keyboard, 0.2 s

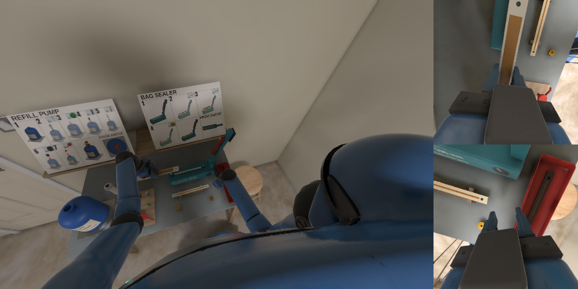R 8 894 370, -23 94 25, 73 0 69, 42. L -359 807 386, 33 94 10, 28 0 -96, 29. Base. Camera 968, 0 80 60, 100 0 0

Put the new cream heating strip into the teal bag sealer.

R> a42 f1 s8 q17 L> x9
